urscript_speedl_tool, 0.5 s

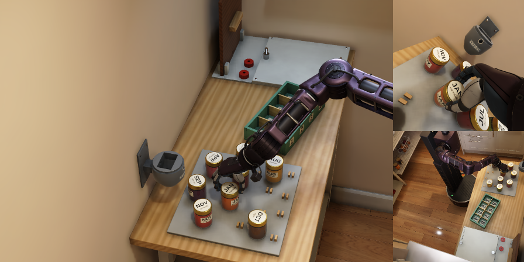R 34 1335 1264, 0 100 0, -96 0 29, 50, tips 13 7 105, 20 71 105, 5 69 105, -8 34 55, -18 33 50. Base. Camera 1417, -3 66 75, 100 4 0

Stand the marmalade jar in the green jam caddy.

speedl(in_tool([0.000, 0.000, 0.000, 0.00, 0.00, 0.00]), a=5)
rq_move(158)
set_thumb([0.003, 0.047, -0.006])
set_index([-0.003, -0.024, -0.002])
set_middle([0.000, -0.013, -0.005])
set_ring([0.000, 0.000, -0.004])
set_little([0.001, 0.000, -0.008])
set_base([0.000, 0.000, 0.000])
